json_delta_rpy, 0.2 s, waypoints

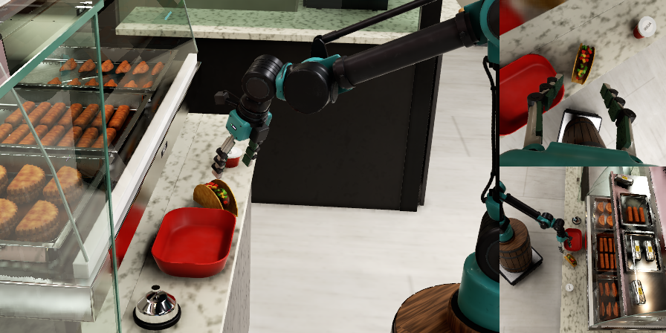R 766 204 969, 41 -3 -91, 3 -100 4, 76. Camera -413 1152 1686, 69 -58 -43, -64 -77 1

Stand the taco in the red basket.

{"arm": {"position": {"x": 10.2, "y": 3.1, "z": -7.4}, "rotation": {"roll": 2.0, "pitch": -1.5, "yaw": -3.0}}}
